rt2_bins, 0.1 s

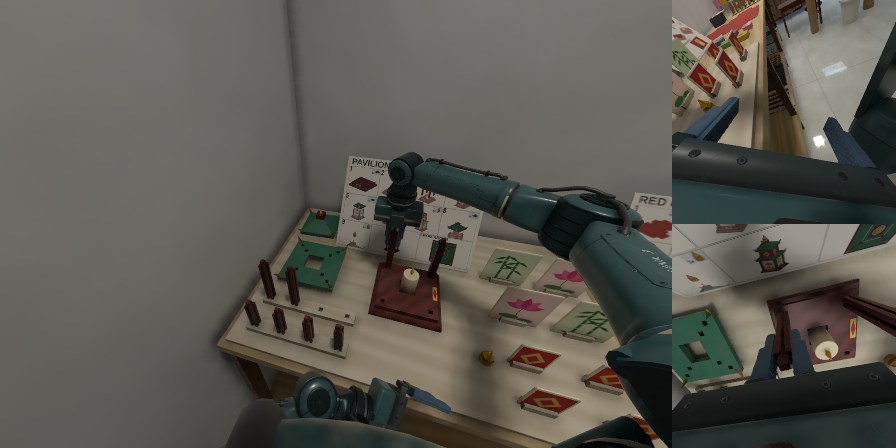R 550 -299 147, 0 0 -100, -52 -85 0, 18. L 163 -195 58, -44 -81 -39, -60 58 -55, 110. Base. Camera 113 -22 589, 76 -20 -62, -26 -97 0

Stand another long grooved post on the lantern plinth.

0 128 128 127 128 128 128 255 128 128 128 128 128 128 0 128 128 128
